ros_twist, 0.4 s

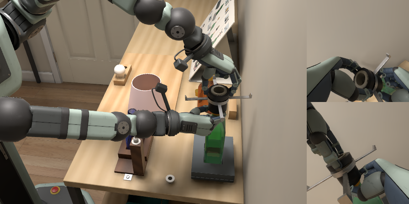R 662 243 987, 25 95 -20, 97 -25 -1, 14, tips 13 21 104, 13 58 105, 5 38 53, -8 36 47. L 662 247 1052, 1 0 -100, -91 -41 -1, 46, tips 13 -10 105, 20 -69 106, 5 -68 105, -8 -33 51. Base. Camera 829 -372 1545, -38 67 -64, 89 46 -5

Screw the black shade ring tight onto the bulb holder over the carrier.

right_twist: {linear: {x: 0.000, y: 0.001, z: 0.000}, angular: {x: 0.00, y: 0.00, z: 0.00}}
right_gripper: {position: 0.000}
right_thumb: {thumb_x: 0.000, thumb_y: 0.000, thumb_z: 0.000}
right_index: {index_x: 0.000, index_y: 0.000, index_z: 0.000}
right_middle: {middle_x: 0.000, middle_y: 0.000, middle_z: 0.000}
right_ring: {ring_x: 0.000, ring_y: 0.000, ring_z: 0.000}
left_twist: {linear: {x: 0.002, y: -0.001, z: 0.000}, angular: {x: 0.02, y: 0.00, z: -2.10}}
left_gripper: {position: 0.031}
left_thumb: {thumb_x: 0.000, thumb_y: 0.000, thumb_z: 0.000}
left_index: {index_x: 0.000, index_y: 0.000, index_z: 0.000}
left_middle: {middle_x: 0.000, middle_y: 0.002, middle_z: -0.001}
left_ring: {ring_x: 0.000, ring_y: 0.000, ring_z: -0.004}
cmd_vel: {linear: {x: 0.000, y: 0.000}, angular: {z: 0.000}}
